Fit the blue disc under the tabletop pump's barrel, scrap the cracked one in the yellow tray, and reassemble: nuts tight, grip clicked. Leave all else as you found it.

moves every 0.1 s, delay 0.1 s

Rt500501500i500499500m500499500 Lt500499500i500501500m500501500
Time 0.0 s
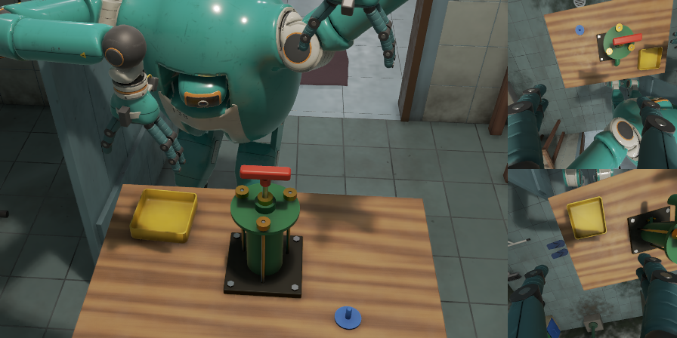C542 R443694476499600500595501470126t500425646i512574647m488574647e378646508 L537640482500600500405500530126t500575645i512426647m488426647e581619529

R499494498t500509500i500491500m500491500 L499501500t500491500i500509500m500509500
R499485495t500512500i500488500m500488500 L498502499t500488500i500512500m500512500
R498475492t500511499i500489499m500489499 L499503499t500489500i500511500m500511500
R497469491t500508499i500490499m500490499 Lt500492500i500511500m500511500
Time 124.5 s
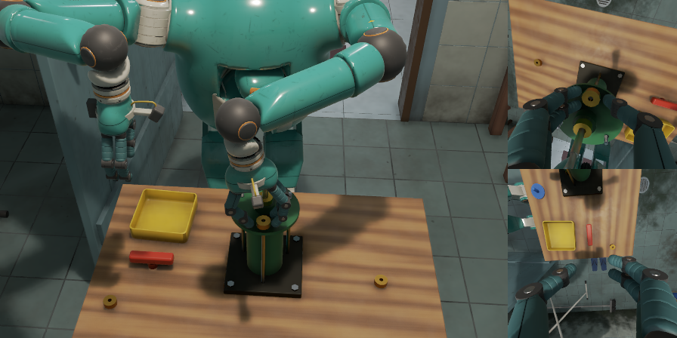C542 R439685461499600499490499400046t500468646i512531647m488531647e386643510 L500709449516599501402516490031t500524646i512476646m488476646e554648489

L501501500500499500500t500495500i500505500m500505500
Lt500495500
L500501499500498500500t500495500i500505500m500505500
L500501500500497500500t500499500i500505500m500505500
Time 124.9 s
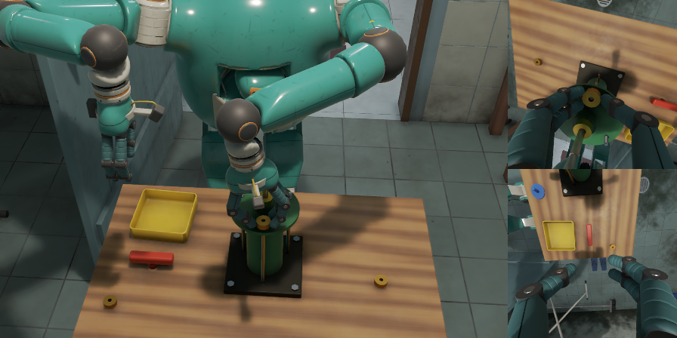C542 R439685461499600499490499400046t500468646i512531647m488531647e386643510 L501709449516599502402516489022t500520646i512481646m488481646e554648489

L500502500500492500500t500485494i500511496m500510496
L501501499500473500500t500472485i500521491m500521491
L501501498500454500500t500468481i500524488m500522489
L502500498500445500500t500475487i500518492m500517493e498500500
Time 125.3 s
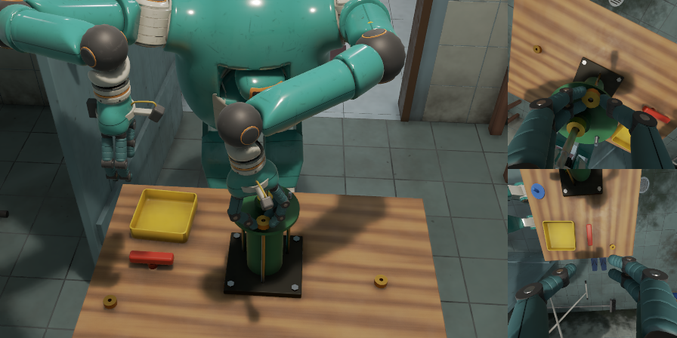C542 R439685461499600499490499400046t500468646i512531647m488531647e386643510 L501709449515599506409516462015t500516644i512484646m488485646e553648489

L502500499500443500500t500479490i500516493m500514494
L503500499500442500500t500476488i500519492m500517493
L503500500500442500500t500473485i500521490m500519491
L503500500500442499500e514493503
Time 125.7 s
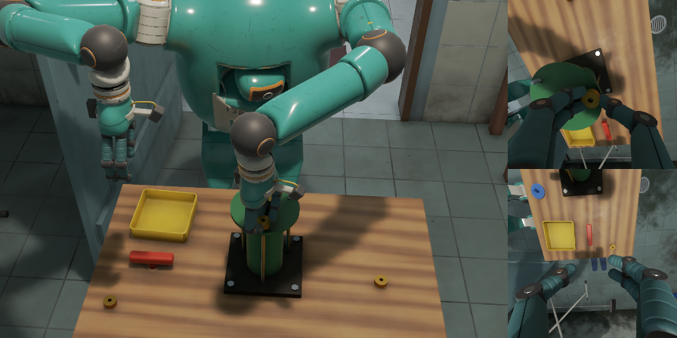C542 R439685461499600499490499400046t500468646i512531647m488531647e386642510 L501709448505599515467516407015t500516644i512484646m488485645e554649489

L503500501500442499500
L503500501500442500500i500521490m500520491
L503499502500442500500t500472485i500522490
L503498502500442500500
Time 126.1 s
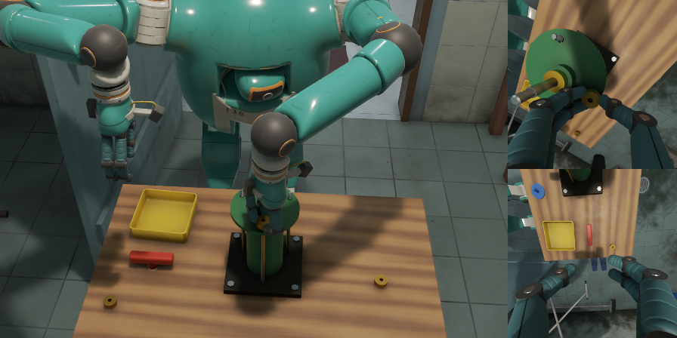C542 R439685461499600499490499400046t500468646i512531647m488531647e386642510 L502709448492599514548516414015t500516644i512484646m488485645e560646490

L502497503500446500500
L501496502500465500500e508485507
hold
hold
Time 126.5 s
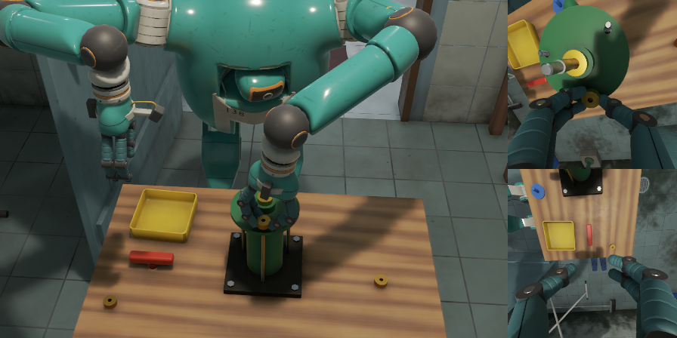C542 R439685460499600499490499400046t500468646i512531647m488531647e386642510 L502709448486599507590515458015t500516644i512484646m488485645e566640492

hold
L501498502500476500500
L501499503499451500500t500473486
L500497504499441500500
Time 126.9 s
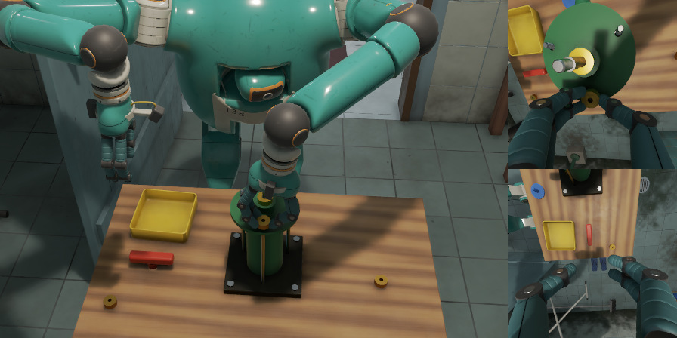C542 R439685460499600499490499400046t500468646i512531647m488531647e386642510 L502709448486599505594515471015t500516644i512484646m488485645e567638493

L500496503500444501500
L500496502500464501500
hold
hold
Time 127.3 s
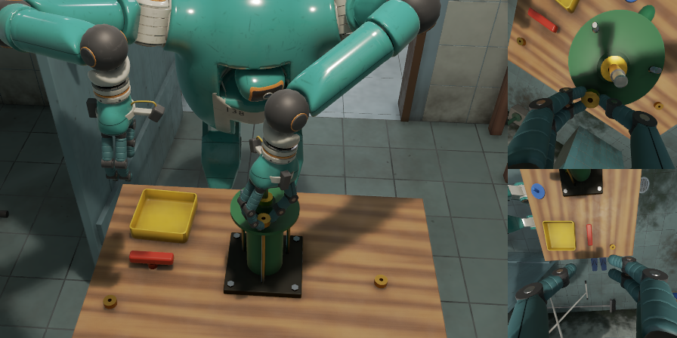C542 R439685461499600499490499400046t500468646i512531647m488531647e386642510 L502708449485599493589516542015t500516644i512484646m488485645e567630497

hold
L500486500
L500472501500502499500
L501459501499512498500
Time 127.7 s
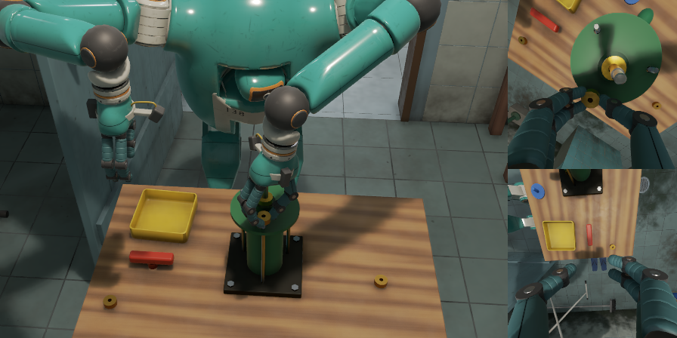C542 R439685461499600499490499400046t500468646i512531647m488531647e386642510 L502705449486599493589516543015t500516644i512484646m488485645e567629498

R502500500 L503455503498524496500
R514500500 L509457508497536495500
R528500501 L518466514497545494500e515489511
R542499502 L529484523497550493500
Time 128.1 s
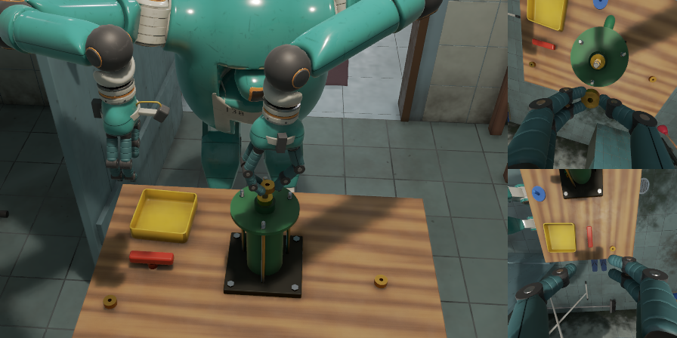C542 R443685461499600499490499400046t500468646i512531647m488531647e387642509 L505687452489599495599511504015t500516644i512484646m488485645e568624501

R552499502 L537502531498551493500
R559499501e539493477 L540517532499550494500t500474486
R563499501e545491478 L538525531500550494500
R565499502e550493479 L536531530501551494500
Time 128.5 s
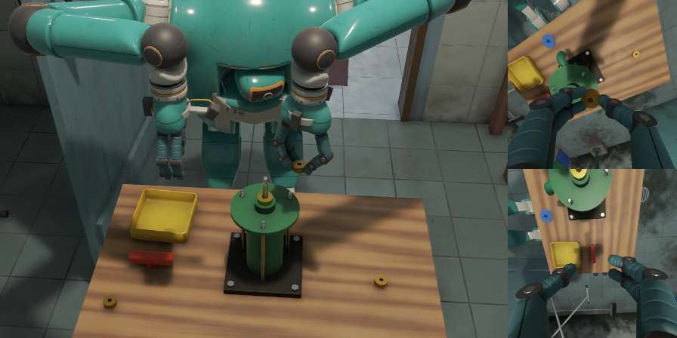C542 R466685461499600499490499400046t500468646i512531647m488531647e401640500 L521689464496600497576501435015t500516644i512484646m488485645e583624506

R565500502e552495482 L533533528501551495500
R564502502e555497485 L530537526502550495500
R560506502e551500489 L527540523503550495500
R541526501e533511490 L524545521504551495500
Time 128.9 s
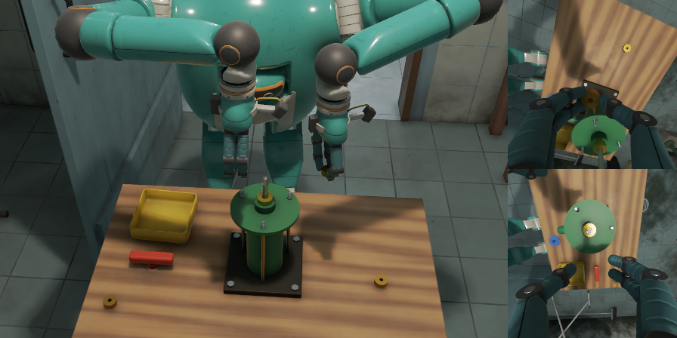C542 R493685462499600500490499400046t500468646i512531647m488531647e424637492 L535704476502600499511499401015t500516644i512484646m488485645e598631509

R520545500e512519491 L522547519505551496500
R505551499 L520549518506550496500
R500542500 L519549517506550496500
R499531500 L520549517507549497500e506522495
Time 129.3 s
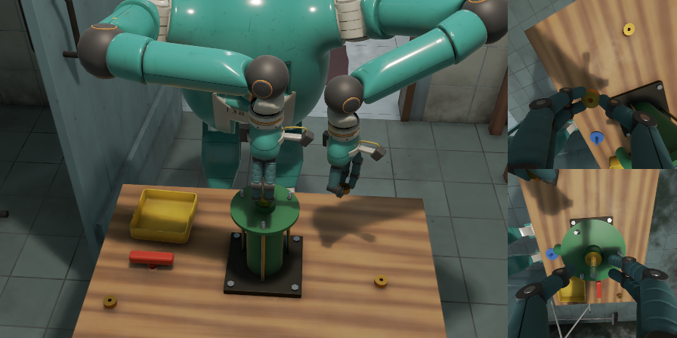C542 R502703462499600499490499400046t500468646i512531647m488531647e433644488 L544725484509600502441507420015t500516644i512484646m488485645e604641509

R499522500 L519547517507547498500e505520496
R500512500 L515542513506537498500e501519494
L511538509504526498500
L505531505502514499500
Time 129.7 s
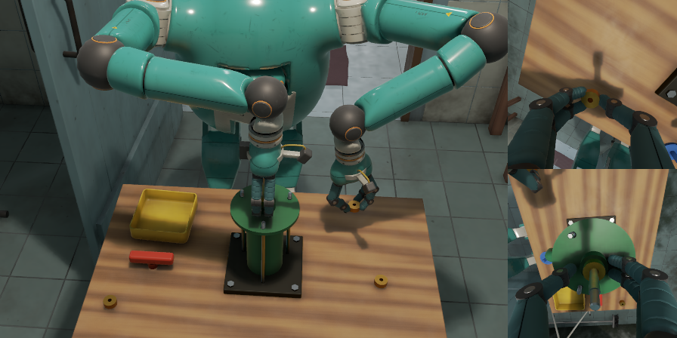C542 R502711462499600499490499400046t500468646i512531647m488531647e432649487 L552744490515599504406515469015t500516644i512484646m488485645e606650506

L501524502
L500519500
L500514500
L500508500
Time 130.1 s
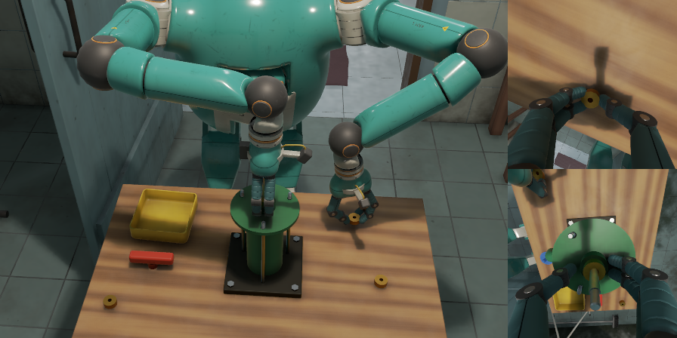C542 R502711462500600499491499400046t500468646i512531647m488531647e432649487 L552754491516599504404516477015t500516644i512484646m488485645e605657503

hold
hold
hold
R501500498t500506500i500495500m500495500
R501500496
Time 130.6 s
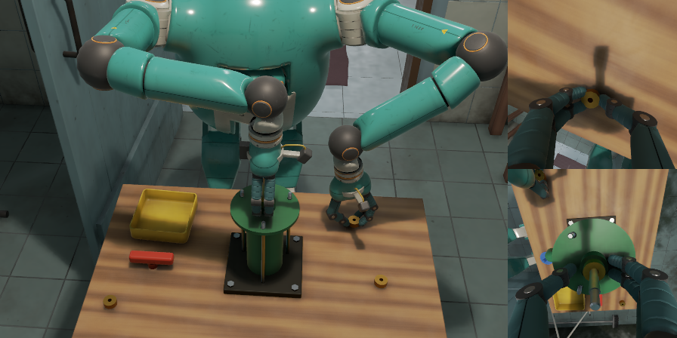C542 R502711462500600499490499400045t500468646i512531647m488531647e432649487 L553756491515599504404516477015t500516644i512484646m488485645e605658503

R501501497501499499500t500506500i500495500m500495500
Rt500501500i500495500m500495500
R500500499500500500500i500495500m500495500
Rt500507498i500497499m500497499
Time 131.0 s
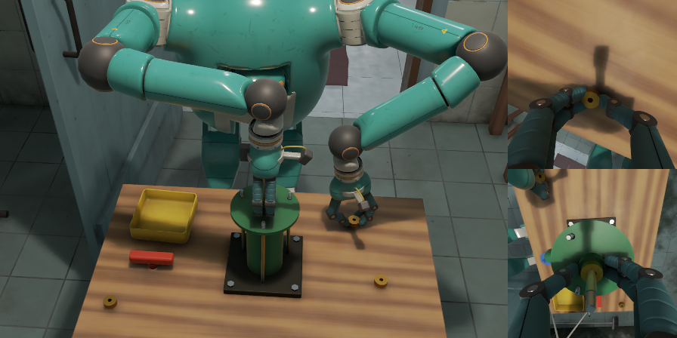C542 R502711461501600500491500400036t500471646i512524647m488525647e432650486 L552756491516599504404516476015t500516644i512484646m488485645e605658503

Rt500524491i500487495m500486495
Rt500537482i500477490m500476490
R500498500t500540478i500473488m500472487 Lt500480491i500517493m500515494
R500486499t500539479i500473488m500471487 Lt500493497i500506498m500505498
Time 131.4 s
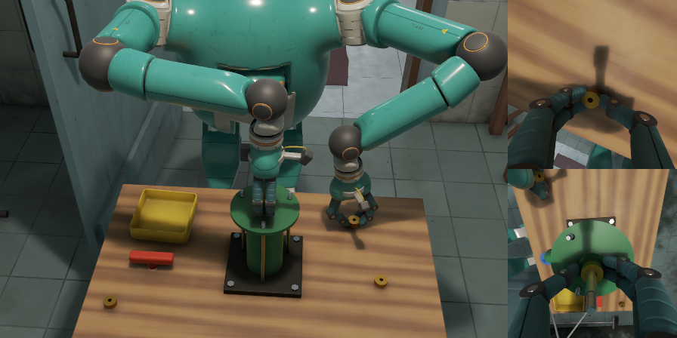C542 R502711461500600500491500400031t500474645i512522645m488523646e432650486 L553756491515599504404516476015t500516644i512484646m488485645e605658503

R499471499 L500500500500500501500t500501500i500499500m500499500
R500454500i500472488m500470487 L500500500499500503500t500502500i500498500m500498500
R499440500e503473509 L501500501499500505500t500503500i500497500m500497500
R495436497e502471511 L501501501499500506500t500504500i500497500m500496500
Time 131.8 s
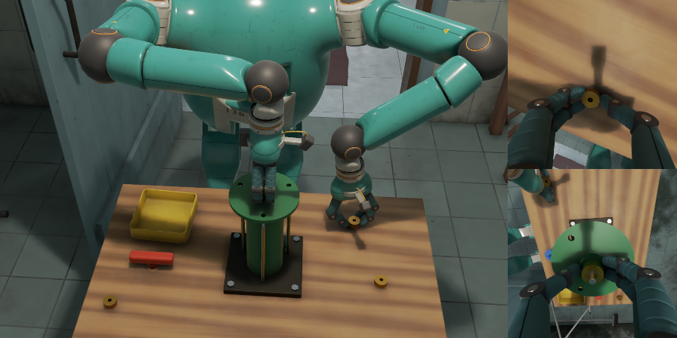C542 R502699461500600500491500400030t500475644i512522645m488524646e433646487 L553756491513599503404513476020t500518644i512481646m488482646e606658504

R488445492e498475511 L501499500499500505500t500513500i500487500m500486500
R472475482t500537481e486493505 L500487500500500501500t500520501i500480501m500479501
R459504473e474507501 L499473499500499497500t500526501i500475501m500475501
R452525468e469516499 L497466497500495498500t500523500i500478500m500478500
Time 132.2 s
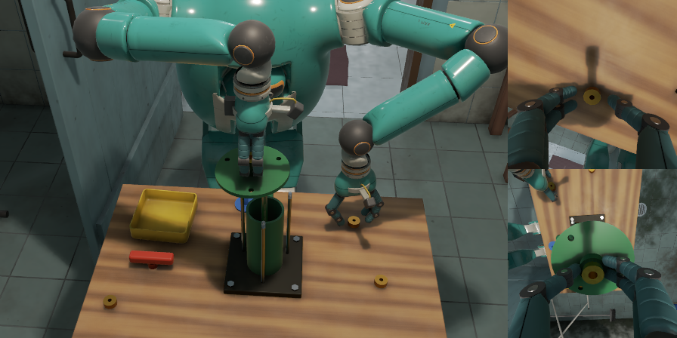C542 R494683456500600500491500400030t500475644i512522645m488524647e431637491 L553752491508600502403509476052t500535645i512466647m488466647e609657507

R454529469t500536482i500473489e470518500 L495465494498490503500
R458533472e474521499 L496471492496481514500t500507500
R462539475e478522499 L497479492495474523500m500497500
R467545478e481524499 L498484491497471528500
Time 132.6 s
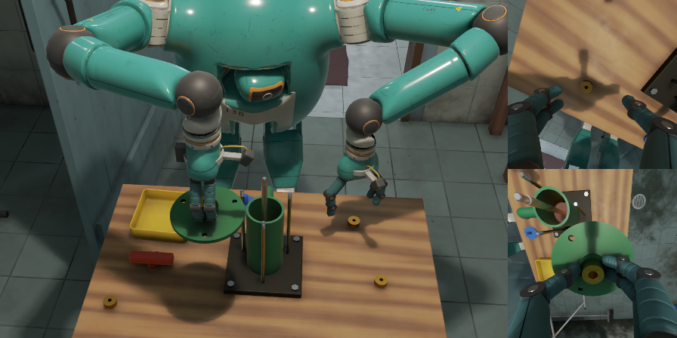C542 R474698443500600500491500400030t500475644i512522646m488524647e419646490 L551739488496600499410496456087t500553645i512449647m488449646e614650513

R472549481e485523499 L496485490499471529500
R475552484e489526498 L495486489502471530500
R477553485t500535483i500474489m500470487e491528498 L495485489504473531500
R478553485e495526498 L495486489507475531500
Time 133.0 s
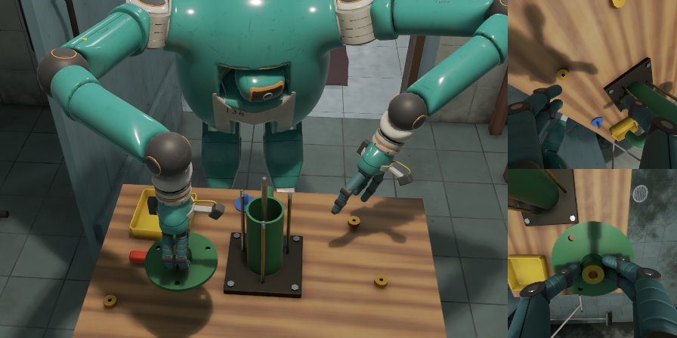C542 R462721435500600500491500400030t500475644i512522646m488524647e412657489 L548732483457589489446464424089t500554646i512448647m488448647e627652531

R479550486e497526498 L495486489510476531500
R485542489e499522499 L495487489512479531500
R490537494e501519499 L495489491513482530500e507516510
R495525496e502513499 L495489490513484529500e506520506
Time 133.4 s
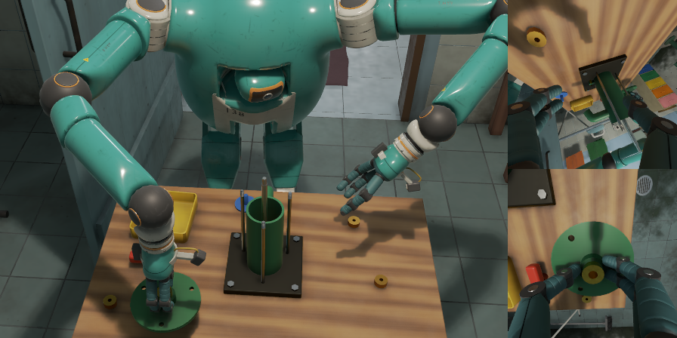C542 R454741430500600501491501400030t500475644i512522646m488524647e411669488 L545726479429568482486462409089t500554646i512448647m488448647e631655540

R498520499e502511499 L494491492515486530500e505523502
R500515500e503507499 L494492492516488531500
R501512500 L495495493516491529500
R500508500 L497504494513493523500
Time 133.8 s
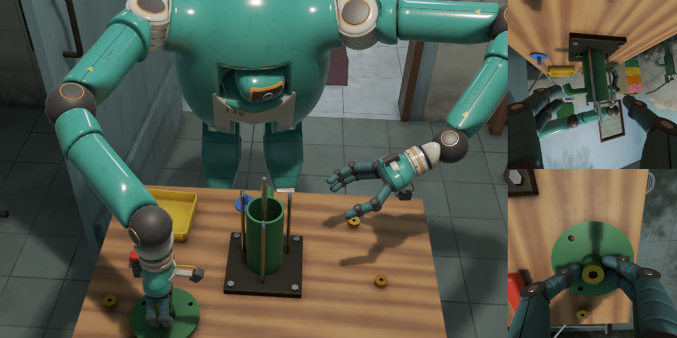C542 R453753429500600500491500400030t500475644i512522646m488524647e412674488 L542721474409534476521488403089t500554646i512448647m488448647e633664542

R500503501 L497516496507497513500
L498518498502499504500
L498511499
hold
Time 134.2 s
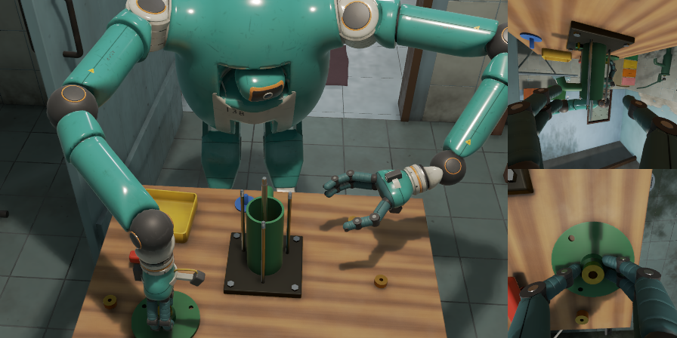C542 R453754429500600500491500400030t500475644i512522646m488524647e413676488 L541726472405521475526500403089t500554646i512448647m488448647e633673538

Rt500534484
hold
R500499501 L495502499t500499500i500501500m500501500
R500501501 L484508496
L473513493t500499500
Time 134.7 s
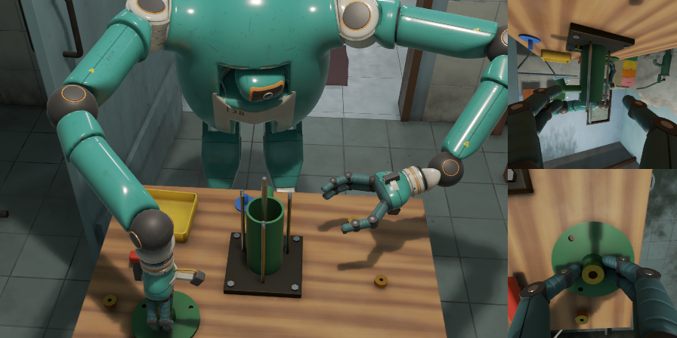C542 R453754429500600500491500400030t500475644i512522646m488524647e413676488 L539727472406521475526500403088t500553646i512448647m488448647e632674537

L465517491
L460517489
L457513488
L457508488
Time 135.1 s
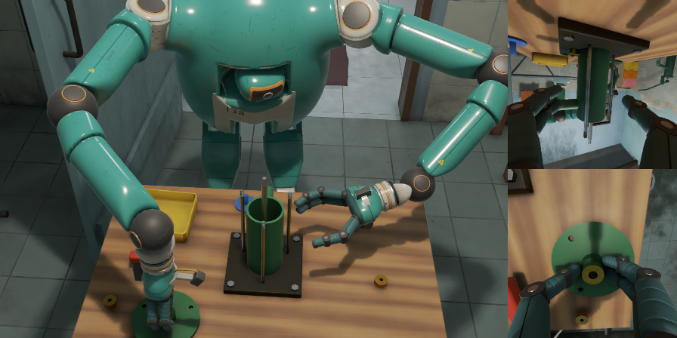C542 R453754429500600500491500400030t500475644i512522646m488524646e413676488 L524734467405521475525500403087t500553646i512449647m488449647e628684528

L459503489
L466501492
L475499494
L484500496
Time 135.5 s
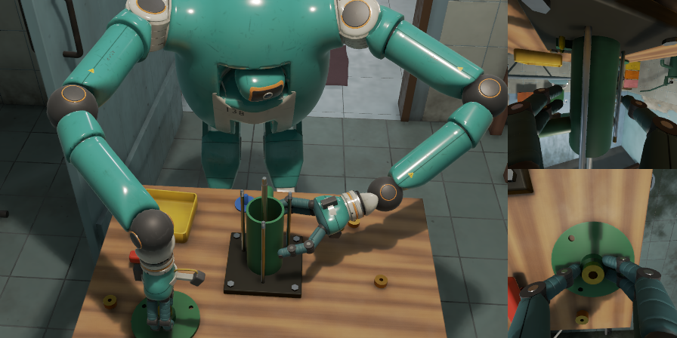C542 R453754429500600500491500400030t500475644i512522646m488524646e413676488 L508736463405521475526500403087t500553646i512449647m488449647e619692518

L492500497
hold
hold
L501499501
Lt500493500i500508500m500508500
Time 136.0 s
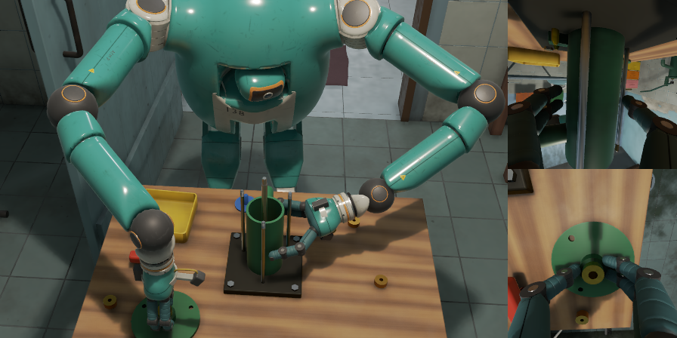C542 R453754429500600500491500400030t500475644i512522646m488524646e413676488 L504736462406521475526500403087t500553646i512449647m488449647e617694516

Rm500469486 L500498500t500488500i500512500m500512500
L500497500i500512500m500512500
L500496500t500498500i500505500m500510500
L500496500t500489499i500510499m500511499
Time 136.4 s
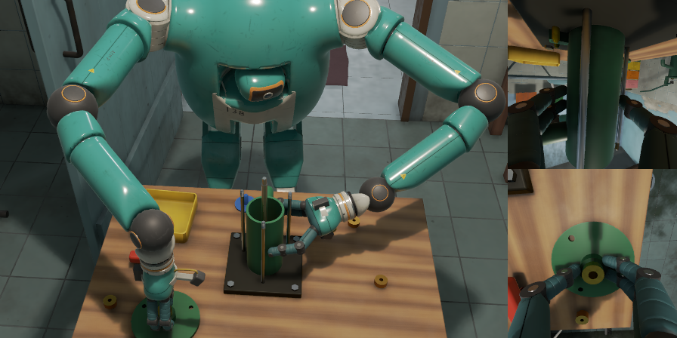C542 R453754429500600500491500400030t500475644i512522646m488524646e413676488 L505735462406521475526500403072t500545646i512457647m488456647e617693516

Lt500469494i500523496m500524496
Lt500454485i500535491m500536491
L500498500499500501500
Lt500452482i500540488m500541488
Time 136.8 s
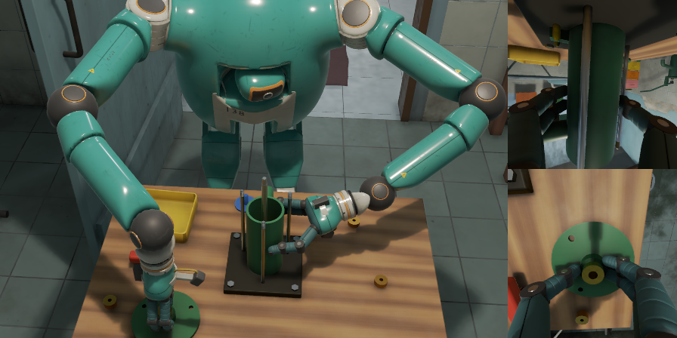C542 R453754429500600500491500400030t500475644i512522646m488524646e413676488 L505734462406521475526500403067t500543645i512459646m488459647e617693516

hold
L500498500500500500500
hold
hold
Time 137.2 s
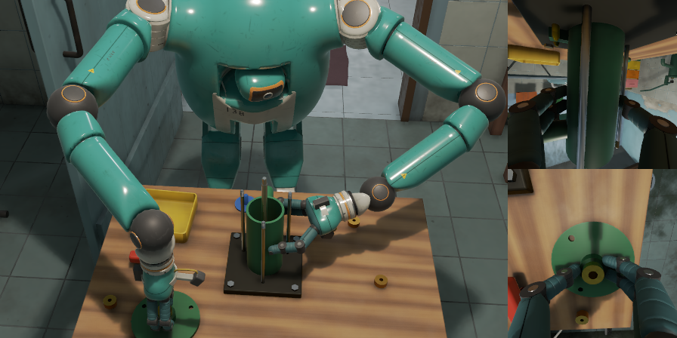C542 R453754429500600500491500400030t500475644i512522646m488524646e413676488 L505734462405521475526500403067t500543645i512459646m488459647e617693516

R500497500
hold
R500497500
hold
hold
hold
hold
R500497501
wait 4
R500497500t500529488i500477491m500473488 L500491500
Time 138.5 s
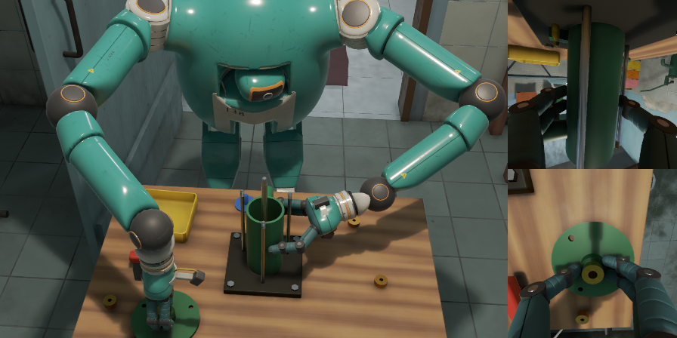C542 R453754429500600500491500400030t500475644i512522646m488524646e412675488 L505734462405521475526500403067t500543645i512459646m488458647e617693516

R500500500t500513496i500490497m500488496 L500482500
Rt500499500i500501500m500501500 L499469501
Rt500499500i500502500m500502500 L499459500
Rt500498500i500503500m500503500 L500449501
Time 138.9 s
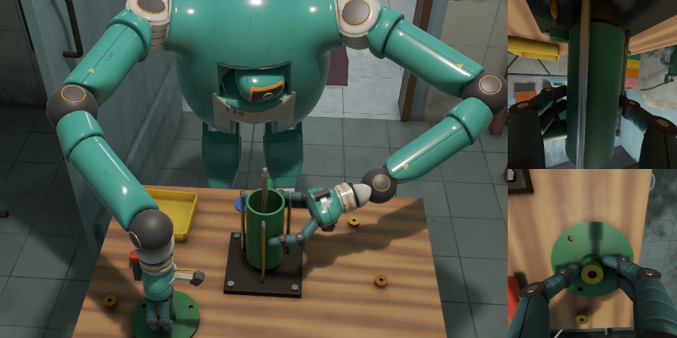C542 R453754429500600500491500400034t500473645i512523646m488525647e412675488 L505727462406521474526500403067t500543645i512459646m488458647e618689516

R500498501t500498500i500504500m500504500 L501444500
R500489501t500494500i500508500m500507500 L501442501
R499478502500501500500t500494500 L500443500
R498465505500507500500t500497500 L500441500
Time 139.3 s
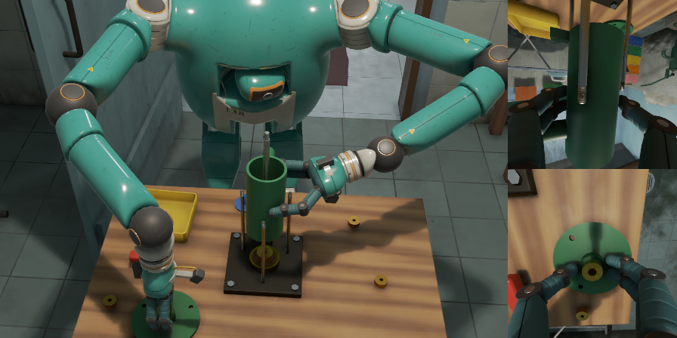C542 R453751429500600500491500400044t500468645i512529646m488530647e412675488 L505705462406521475526500403067t500543645i512459646m488458647e620673516

R496456510500516500500i500503500 L502442499
R493452517500531500500 L512450495500499500500
R490452523500544500500 L524460490500497500500
R489452526500550500500 L539477483500496500500
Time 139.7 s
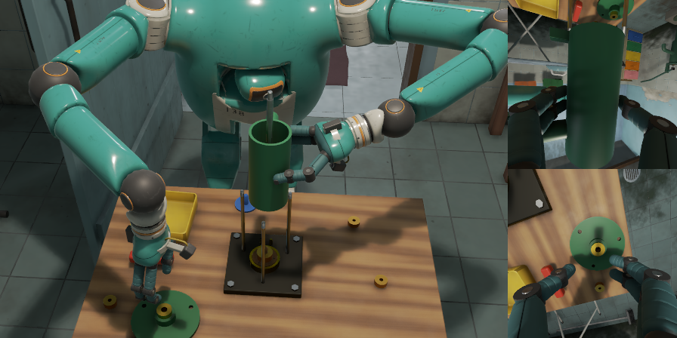C542 R451733434500600499459499409049t500467645i512533646m488533647e406665491 L508684461406522474527500404067t500543645i512459646m488458647e620656520

R489452526501551500500e479469519 L547491480500496501500
R489453526501551500500 L551501478500495501500e511500519
R488453527501551500500 L549500479500495501500e509499517
R488453527500552500500 L545499482500495500500
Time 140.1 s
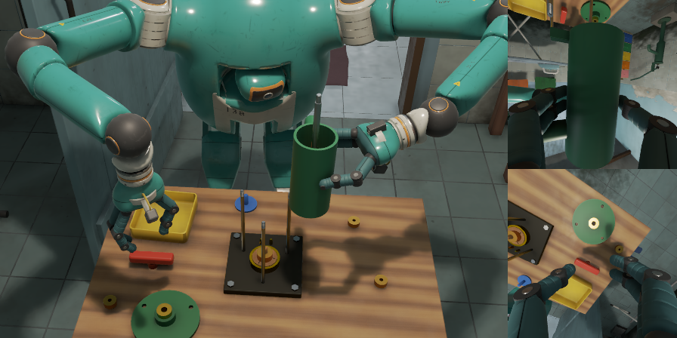C542 R446712445500600499408499461049t500467645i512533646m488533647e396652498 L528681452408521468533500406067t500543645i512460646m488458647e625652528

R488454526500550500500 L538499485500496500500
R489458524501546500500 L530499488500497500500
R491463521501541500500 L522498491501498501500
R493470517501533500500 L512498495
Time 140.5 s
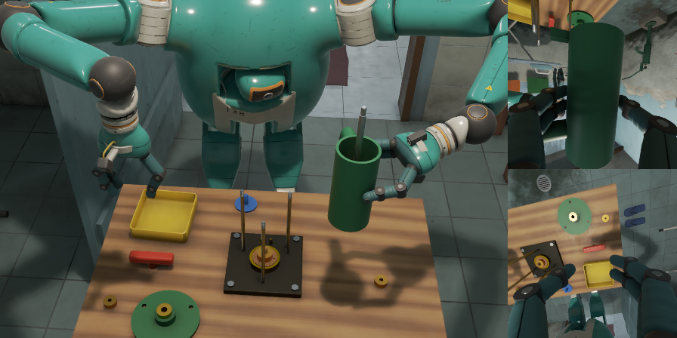C542 R442695454500600499403500523049t500467645i512533646m488533647e390643507 L542682446409521463537499407067t500543645i512460646m488458647e628653533

R494477513500525500500e496488510 L504497499500499500500
R496488507500514500500e499491506 L499496501
R498496503e500497502
R500500501
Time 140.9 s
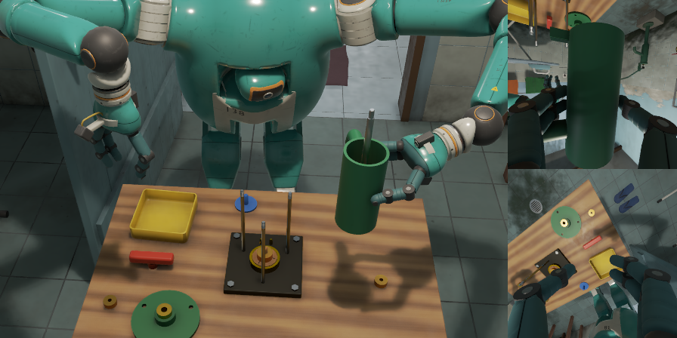C542 R440686460500600500418500558049t500467645i512533646m488533647e387638512 L545682445410521462539499408067t500543645i512459646m488458647e628653533

L500496501501500501500
hold
hold
hold
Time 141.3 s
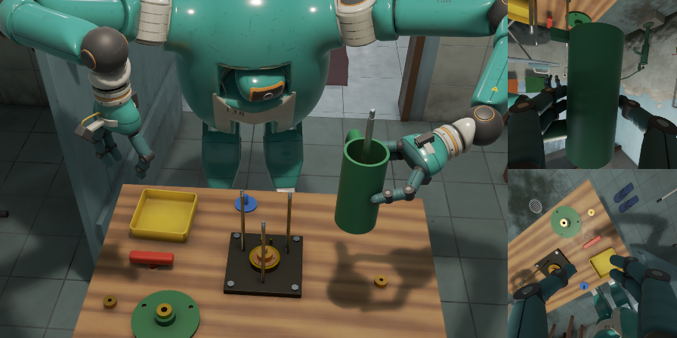C542 R440686460500600500418500558049t500467645i512533646m488533647e387638511 L545682445410521462539500408067t500543645i512459646m488458647e628653533

R500500502 L499496502
hold
hold
hold
R513502501501500501500t500504500i500497500m500496500
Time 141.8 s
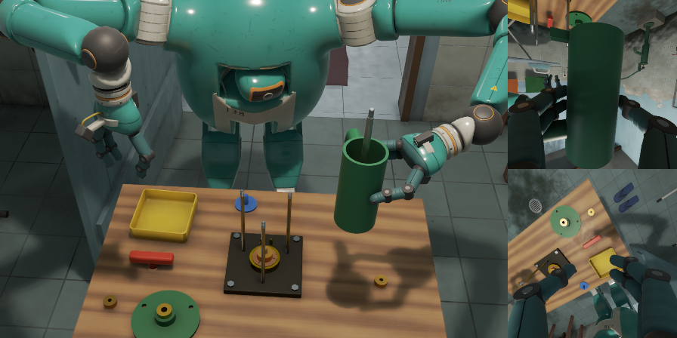C542 R440686460500600500418500557049t500467645i512533646m488533647e387638512 L545682445410521462539500408067t500543645i512459646m488458647e628653533

R529506501t500511500i500489500m500488500
R544509501501500502500t500511500m500488500
R552511501501500502500t500511500i500489500m500488500
R560513501501500502500t500504500i500496500m500495500e545496473
